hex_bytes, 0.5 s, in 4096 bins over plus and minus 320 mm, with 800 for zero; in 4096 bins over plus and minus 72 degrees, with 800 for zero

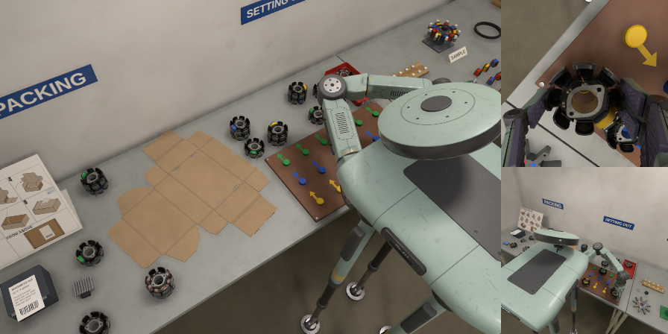R 636 1156 949, 0 100 0, -98 0 22, 82. Base. Camera 1225, 0 82 58, 100 0 0

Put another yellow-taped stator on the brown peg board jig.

7FF8008D2800800800658800800800
